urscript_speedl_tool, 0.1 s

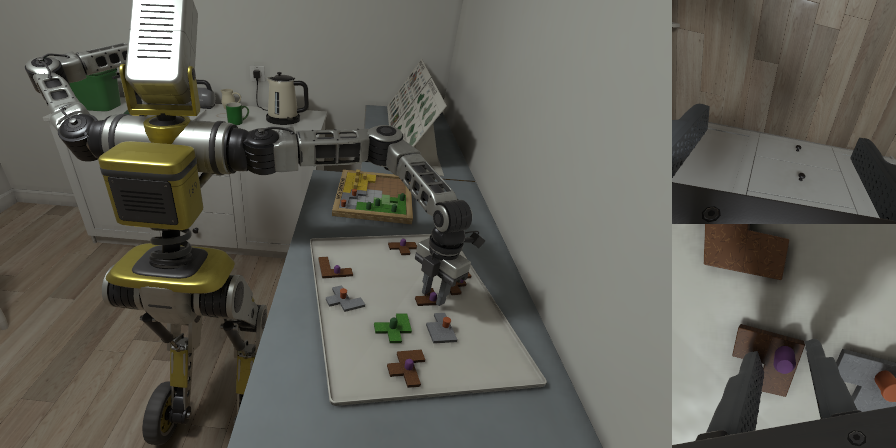R 252 618 681, 0 100 0, 58 0 -82, 34. L -593 450 1362, 0 100 0, -100 0 9, 110. Base. Camera 644, 2 54 84, 100 -4 0

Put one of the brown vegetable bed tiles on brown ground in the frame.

speedl(in_tool([0.000, 0.000, 0.000, 0.00, 0.00, -0.04]), a=5) # right
rq_move(255) # right
speedl(in_tool([0.000, 0.000, 0.000, 0.00, 0.00, 0.00]), a=5) # left
rq_move(0) # left
set_base([0.000, 0.000, 0.00])
